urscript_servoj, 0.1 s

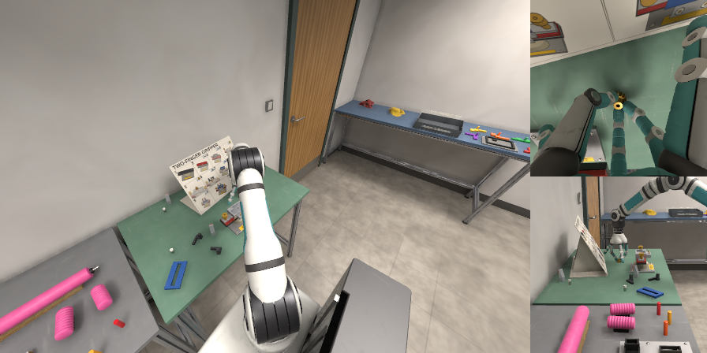R joints 40 51 72 0 56 116, 569 -419 25, 0 0 -100, -91 -42 0, 13, tips 0 -14 147, 113 -37 129, 8 11 147, -8 12 147, -113 -37 129. Torso joints 673. Base. Camera -6 115 771, 47 -62 -63, -80 -60 0
servoj([0.6913, 0.8963, 1.2625, 0.0035, 0.9830, 2.0189])
rq_move(235)
set_thumb([0.000, -0.014, 0.147])
set_index([0.113, -0.037, 0.129])
set_middle([0.008, 0.011, 0.147])
set_ring([-0.008, 0.012, 0.147])
set_little([-0.113, -0.037, 0.129])
set_torso([0.673])
set_base([0.000, 0.000, 0.0000])

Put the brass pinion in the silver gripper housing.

servoj([0.6913, 0.8969, 1.2630, 0.0040, 0.9816, 2.0185])
rq_move(255)
set_thumb([0.000, -0.009, 0.144])
set_index([0.111, -0.036, 0.131])
set_middle([0.005, 0.007, 0.144])
set_ring([-0.005, 0.007, 0.144])
set_little([-0.111, -0.036, 0.131])
